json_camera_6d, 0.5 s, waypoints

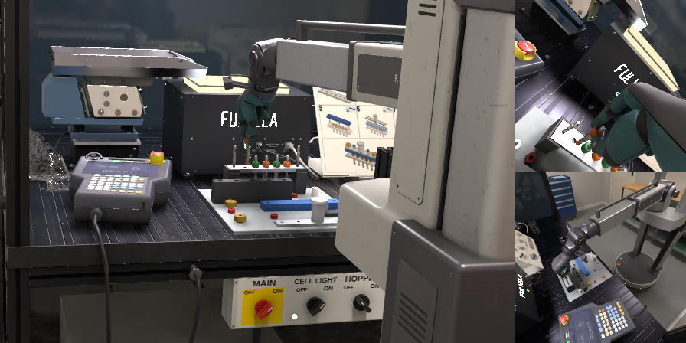R -20 -72 1894, -1 96 29, -28 -28 92, 0, tips 11 38 121, 22 60 122, 7 33 70, -8 29 64, -17 31 56. Base. Camera 509, 6 -97 -23
{"arm": {"position": [-0.020, -0.072, 1.894], "rotation": [-0.960, 0.076, -0.269, -0.279, -0.284, 0.917], "gripper": 0.000, "thumb": [0.011, 0.038, 0.121], "index": [0.022, 0.060, 0.122], "middle": [0.007, 0.033, 0.070], "ring": [-0.008, 0.029, 0.064], "little": [-0.017, 0.031, 0.056]}, "base": [0.000, 0.000, 0.000]}

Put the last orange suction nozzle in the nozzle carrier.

{"arm": {"position": [-0.024, -0.065, 1.893], "rotation": [-0.960, 0.076, -0.269, -0.279, -0.284, 0.917], "gripper": 0.000, "thumb": [0.021, 0.054, 0.115], "index": [0.018, 0.047, 0.118], "middle": [0.007, 0.033, 0.069], "ring": [-0.008, 0.028, 0.063], "little": [-0.016, 0.031, 0.057]}, "base": [0.000, 0.000, 0.000]}
